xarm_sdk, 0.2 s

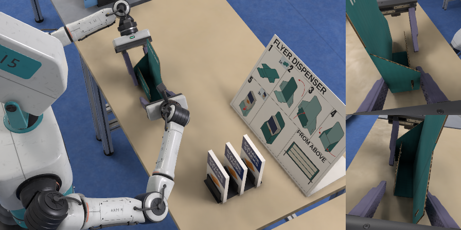R 499 198 17, 1 82 -58, 100 -1 0, 78. L 496 282 22, 0 -79 -62, -100 0 0, 58. Base. Camera 99 -971 1573, 22 55 -80, 92 -39 -1
right.set_servo_cartesian([499.3, 198.3, 17.1, 179.9, -54.7, 89.4])
right.set_gripper_position(515)
left.set_servo_cartesian([496.1, 281.5, 21.6, -179.9, -51.9, -90.1])
left.set_gripper_position(387)
base.move(0.0, 0.0, 0.0)

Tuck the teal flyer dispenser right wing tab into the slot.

right.set_servo_cartesian([495.9, 159.1, 19.4, 180.3, -52.9, 89.5])
left.set_servo_cartesian([496.1, 281.3, 21.5, -180.0, -51.9, -90.0])
left.set_gripper_position(362)
base.move(0.1, -0.1, 0.0)
